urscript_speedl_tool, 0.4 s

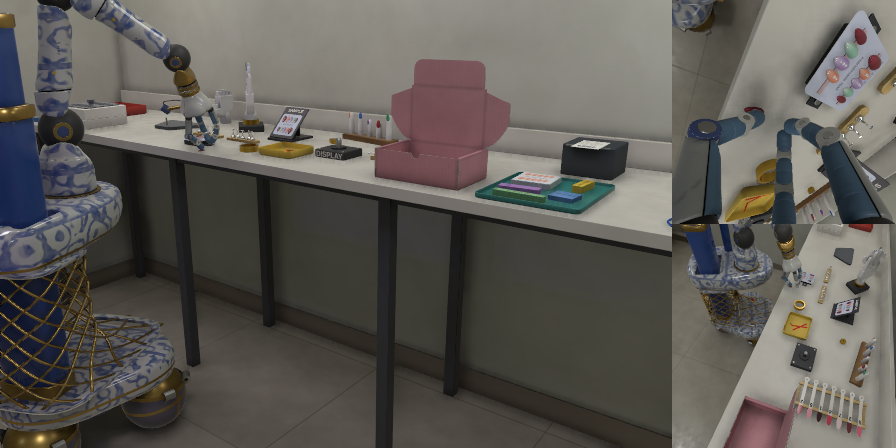R -373 324 1848, 22 93 30, 56 -37 74, 18, tips 0 -33 145, 8 4 147, -7 5 147. Base. Camera 1153, 0 30 95, 100 1 0

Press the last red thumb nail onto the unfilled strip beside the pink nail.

speedl(in_tool([0.000, -0.011, -0.007, 0.00, 0.00, 0.00]), a=5)
rq_move(221)
set_thumb([0.000, 0.000, 0.000])
set_index([0.000, 0.000, 0.000])
set_middle([0.000, 0.000, 0.000])
set_base([0.000, 0.000, 0.000])
